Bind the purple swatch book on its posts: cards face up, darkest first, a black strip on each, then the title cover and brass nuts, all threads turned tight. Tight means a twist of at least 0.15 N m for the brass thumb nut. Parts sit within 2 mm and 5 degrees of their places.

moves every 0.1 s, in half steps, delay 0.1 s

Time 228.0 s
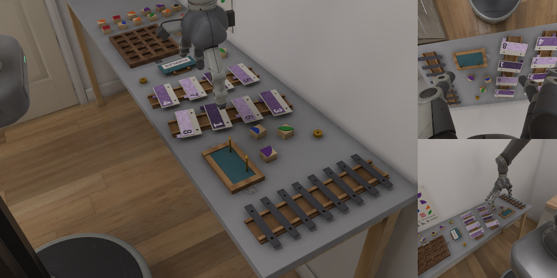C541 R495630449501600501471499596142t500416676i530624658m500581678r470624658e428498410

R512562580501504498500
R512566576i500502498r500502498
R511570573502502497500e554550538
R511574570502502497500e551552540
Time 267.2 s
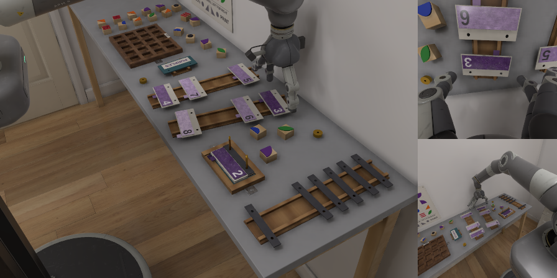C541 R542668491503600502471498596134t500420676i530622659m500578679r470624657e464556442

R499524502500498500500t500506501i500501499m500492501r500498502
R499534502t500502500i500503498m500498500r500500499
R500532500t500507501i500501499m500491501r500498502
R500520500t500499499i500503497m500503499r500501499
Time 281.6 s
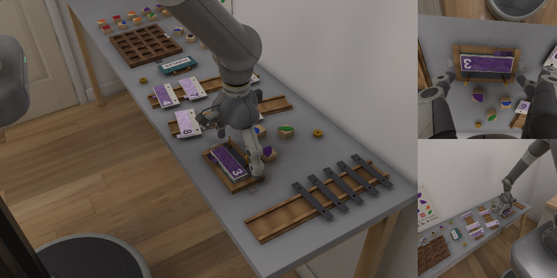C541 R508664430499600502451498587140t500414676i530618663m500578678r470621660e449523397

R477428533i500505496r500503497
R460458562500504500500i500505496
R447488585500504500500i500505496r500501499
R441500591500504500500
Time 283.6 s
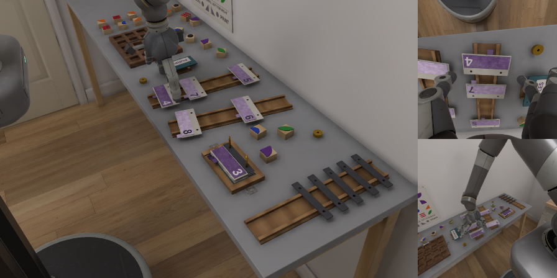C541 R460667507502600502465499594135t500420676i530624657m500578678r470625657e440516454

hold
hold
hold
R502516501t500501500m500496501
R502532504t500505501i500497502m500491502r500496503
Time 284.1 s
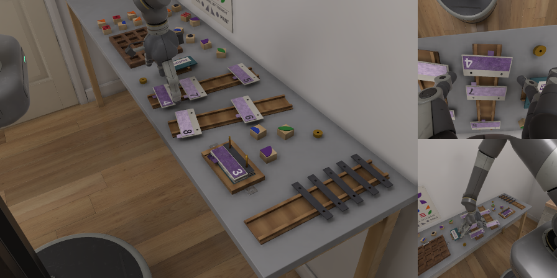C541 R460668507503600502465499594135t500420676i530624657m500578678r470625657e441517455

R502534501t500501501i500499500m500497501r500500501
R501526498t500505501i500497502m500493501r500497503
R500512500501498498500t500500499i500503498m500504499r500502498
hold
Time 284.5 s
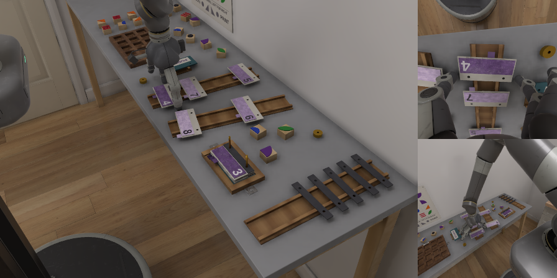C541 R460675507502600502465499594124t500423677i530622659m500571679r470623659e443520458

R500500500r500502498
hold
Rt500505500m500497500
Rt500507500m500489500
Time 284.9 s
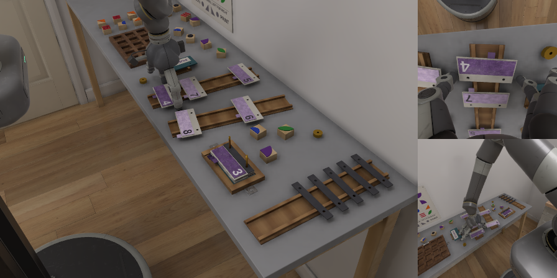C541 R460675507503600503464499593128t500423676i530625657m500575678r470625657e442520458

hold
Rt500503500m500496500
Rt500500501m500497501
Rt500508502i500496503m500486501r500495504
Rt500516502i500493506m500474500r500493506
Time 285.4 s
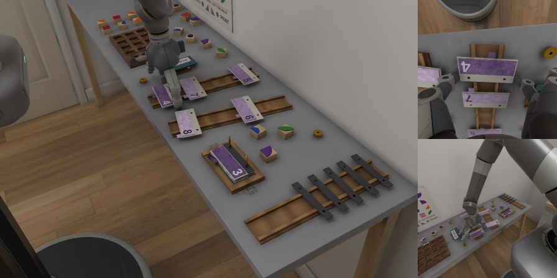C541 R460675507503600503464499593118t500427676i530625657m500568679r470625657e442520458

Rt500519502i500492506m500472500r500492506
R500498500t500521501i500492506m500470499r500492506
R500486500i500492506r500492506
R501468498i500492505r500492505
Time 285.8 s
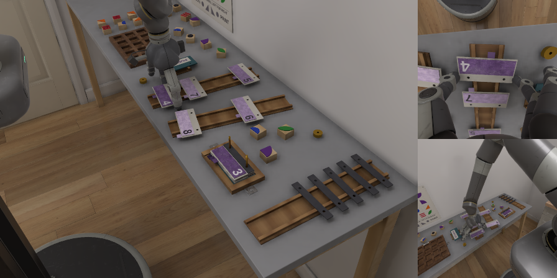C541 R460674507503600502464499593113t500428677i530615664m500565679r470615664e442519457

R501442494i500492505m500471499r500492505
R507426488499498502500t500519501i500492505m500472499r500492505
R522430464499496502500t500518501i500492505m500474499r500492504
R539444439501496503500t500517501i500492505r500493504
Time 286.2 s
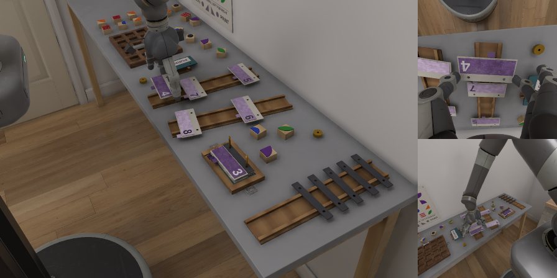C541 R461661505503600502463499593113t500428676i530606671m500565678r470606670e438510448

R552468421501496503500t500516501i500492504m500476500r500493504
R556490414499496502500i500494503
R557502413499496502500t500515501i500496502m500477500r500494503
R556502414499496502500i500497501
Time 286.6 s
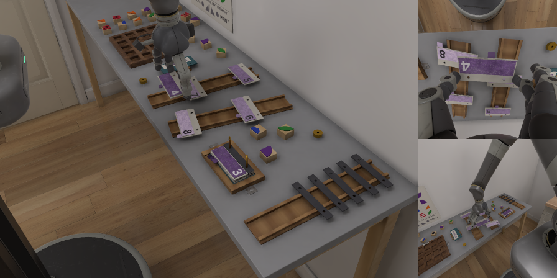C541 R474656485502600503460498591114t500428676i530597675m500566678r470597675e440508432

R557502413499496502500t500519501m500471499
R557502413497496501500t500520501m500470499
R557502413497496501500t500521501e512512438
R556502414500496500500
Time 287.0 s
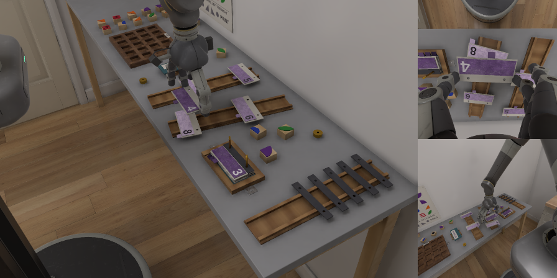C541 R484656468500600502457498590114t500428676i530595676m500565678r470595676e443510419

R557502413500496500500
R557502413497496501500
R556502414497496501500
R556502414500496500500
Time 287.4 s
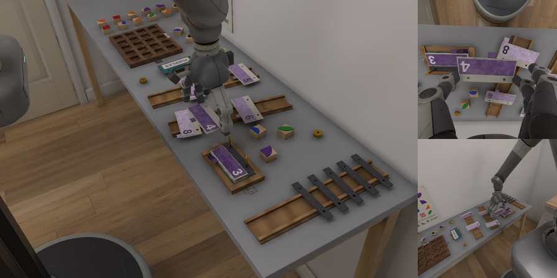C541 R496656448499600502454498589114t500428676i530595676m500565678r470595676e444514406

R551506418500496500500
R545510429
R531516453498498499500
R518520473
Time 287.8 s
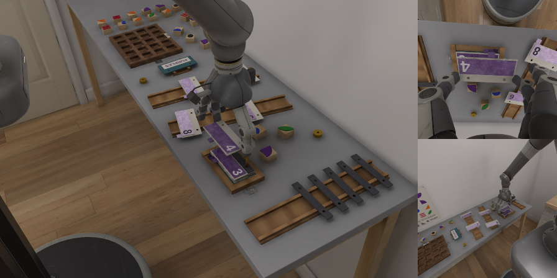C541 R507658432499600502452498587114t500428676i530595676m500565678r470595676e446519398

R507514488
hold
hold
hold
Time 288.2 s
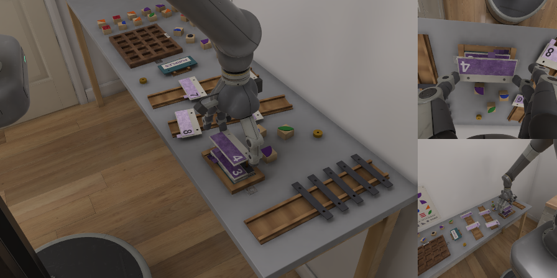C541 R508661429499600501451498587114t500428676i530595676m500565678r470595676e447520397

hold
R500502500
R500504500501502498500
R502510501
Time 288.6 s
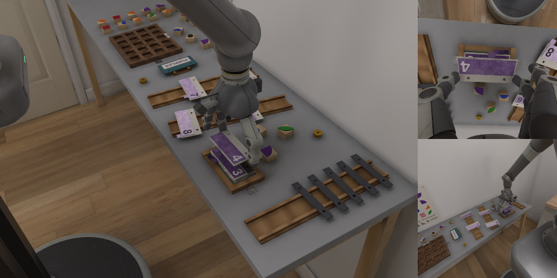C541 R508661429500600501452499587114t500428676i530595676m500565678r470595676e447520397

R500514500
R500514500
R500512500
R500508500
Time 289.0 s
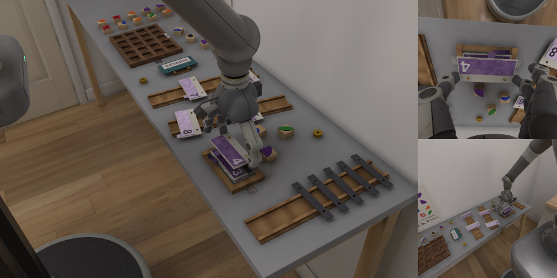C541 R508664429500600502452499588114t500428676i530595676m500565678r470595676e448522397

hold
hold
hold
R500514500
R500530500
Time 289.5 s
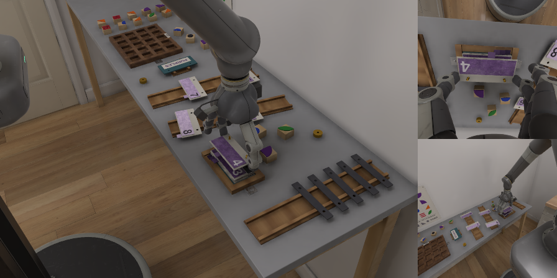C541 R508665429500600502452499588114t500428676i530595676m500565678r470595676e449523398

R500532500
R497526501
R497514501
hold
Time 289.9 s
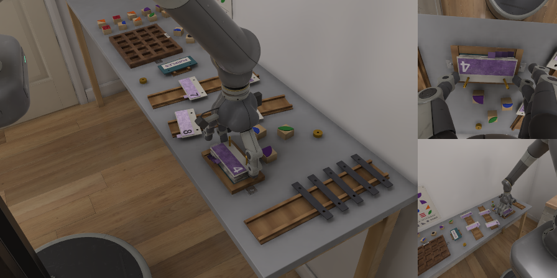C541 R508671429500600502452499588113t500428676i530595676m500565678r470595676e451527398

R500500500
hold
Rt500515501m500477500
Rt500505501m500492501
Rt500499500m500501500
Rt500498500m500502500
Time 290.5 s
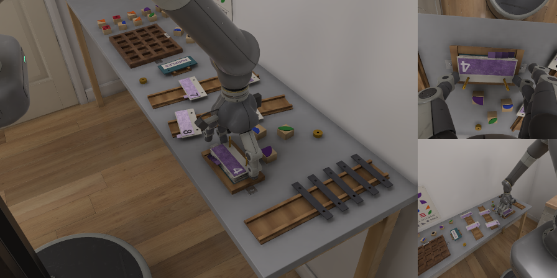C541 R508671429500600502452499588116t500427676i530595676m500567678r470595676e451527398

Rt500497500m500503500
Rt500496500m500504500
Rt500492501i500514493m500510500r500514493
Rt500494500i500520489r500517491
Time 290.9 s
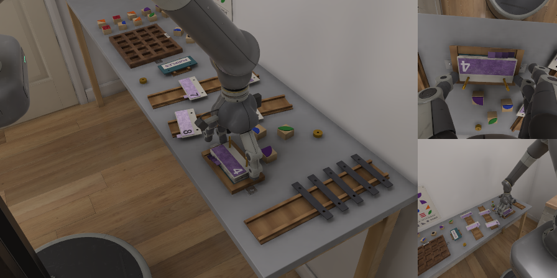C541 R508671429500600502452499588126t500422676i530597675m500572679r470597675e451527398

Rt500498500i500520488r500520488
Ri500516489r500517488
R500496500i500511491r500513490
R500478500i500507494r500508493
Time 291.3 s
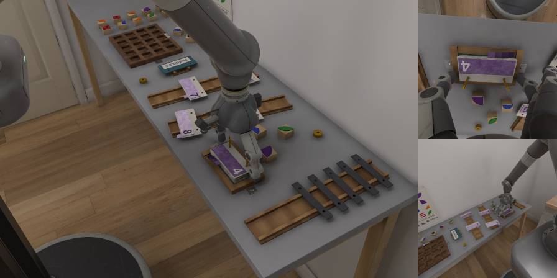C541 R508671429500600502452499588134t500420676i530621660m500578679r470620661e451526398

R501456498i500503497r500504496
R505432496i500505496
R514422487t500499500
R542444466t500499500r500501500
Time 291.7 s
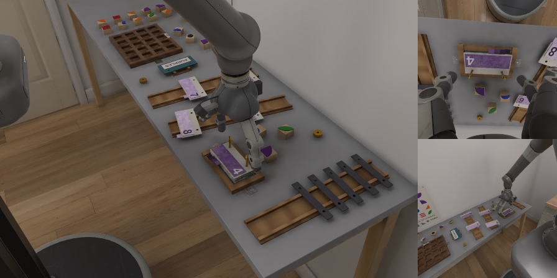C541 R510657428501600502452499588134t500420676i530623658m500578678r470624657e446519397

R565476447501498503500r500501500e509528468
R578498436
R580504435500498500500
R578504436
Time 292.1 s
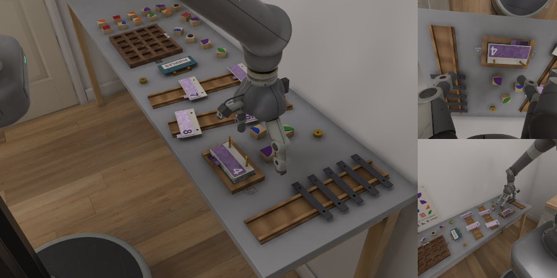C541 R525655415499600502451498587135t500420676i530625657m500578678r470625657e449527391

R577504438
R578512436498498499500
R574522439
R560538451
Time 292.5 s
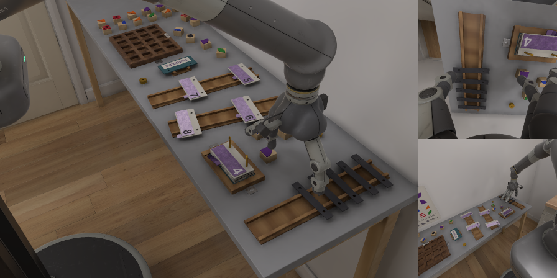C541 R542657401499600502449498586135t500420676i530625657m500578678r470625657e456541389

R542550466
R522550482
R508538493498500499500
R501518498
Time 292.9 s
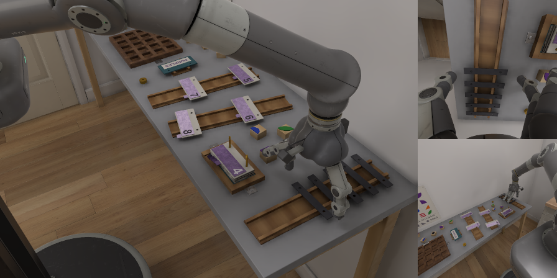C541 R548667396499600502449498586135t500420676i530625657m500578678r470625657e460554390

hold
hold
hold
hold
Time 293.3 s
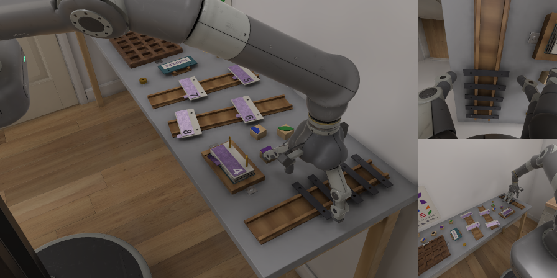C541 R548668396499600501450498586135t500420676i530625657m500578678r470625657e460554390

R499518502500498500500t500502500m500499500
R499534502t500506501i500497502m500492501r500498502
R499536502t500502500i500499500m500498500r500499500
R499526502t500507501i500496503m500491501r500498502
